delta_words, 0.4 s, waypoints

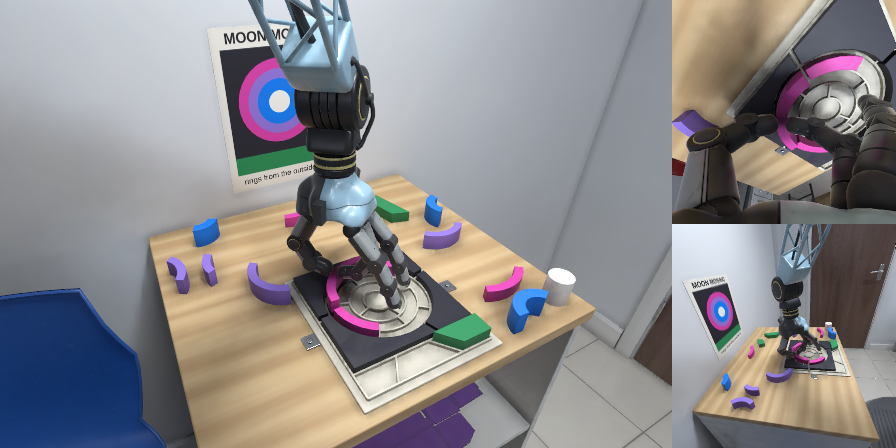R -2 427 507, 1 100 -9, 93 -4 -37, 8, tips 0 -19 158, 30 102 172, 0 12 160, -30 103 172. Base. Camera 470, 0 55 84, 100 1 0

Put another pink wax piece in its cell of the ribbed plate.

R down 8 near 1 tipaway 0 close 8t500502498i500500500m500496497r500500500 B500500500
